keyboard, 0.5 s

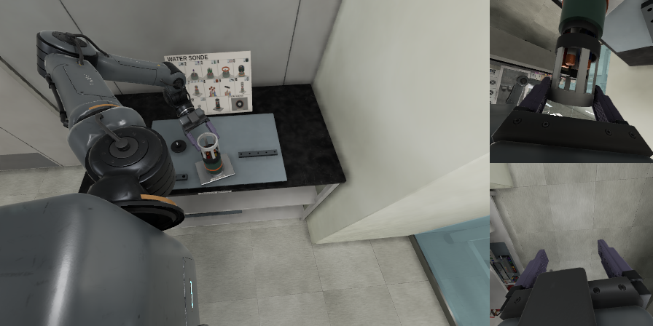R 350 785 -300, 0 100 0, 21 0 -98, 94. L -143 620 450, 56 49 -67, 77 0 64, 74. Base. Head 78 60. Camera 1622, 0 87 50, 100 0 0

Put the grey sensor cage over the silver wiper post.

L> f18 w1 x10
